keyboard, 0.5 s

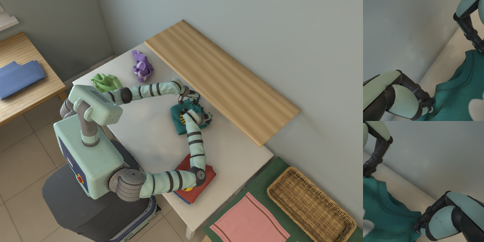R 140 1229 734, 3 99 15, 89 -10 44, 0, tips 10 36 103, 17 33 102, 3 43 106. L 89 1231 859, 13 99 -8, -94 10 -31, 0, tips 12 -34 104, 18 -42 105, 4 -41 105. Base. Camera 1276, 0 86 51, 100 0 0

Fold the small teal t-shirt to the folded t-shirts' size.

R> a6 r10 s2 i1 l2 L> a6 r10 s2 l2
